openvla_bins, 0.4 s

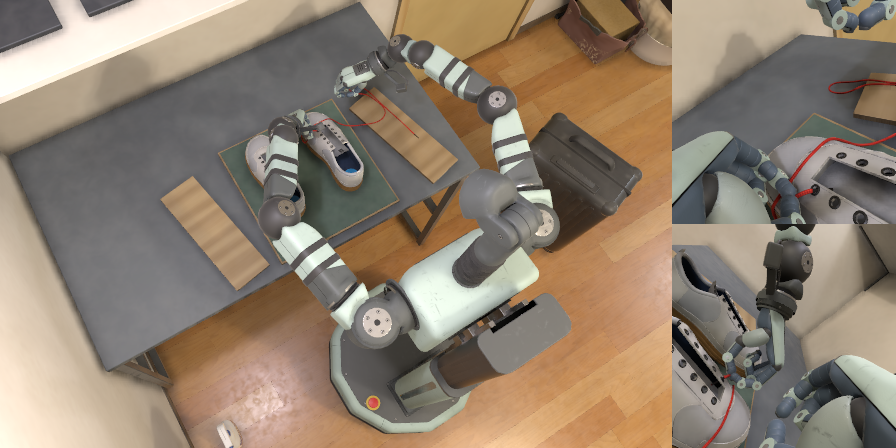R 23 -346 1563, -34 44 83, -90 11 -42, 0, tips 15 31 90, 16 48 92, 6 36 63, -8 34 56. L -69 -258 1608, 42 34 84, 22 86 -45, 0, tips 13 -33 91, 16 -42 93, 5 -38 53, -8 -36 47. Base. Camera 2260, 6 -35 -94

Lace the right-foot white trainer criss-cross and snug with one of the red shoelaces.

128 128 128 128 128 128 0 128 128 128 128 128 128 128 128 128 128 128 128 128 126 128 157 118 167 0 128 128 128 128 128 128 128 128 128 128 128 128 128 128 128
